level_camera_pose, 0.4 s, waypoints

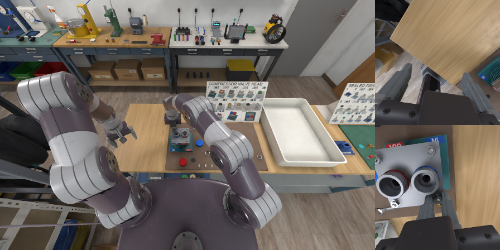R -83 730 486, 1 100 0, -100 1 -4, 18. L -329 646 349, 0 100 1, 87 0 49, 94. Base. Head 0 55. Camera 861, 0 82 57, 100 0 0
R479683371501600500400501496018 L418661337500600501587500549094 B500500500 E500500

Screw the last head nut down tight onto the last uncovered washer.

R479683371501600499400501497009
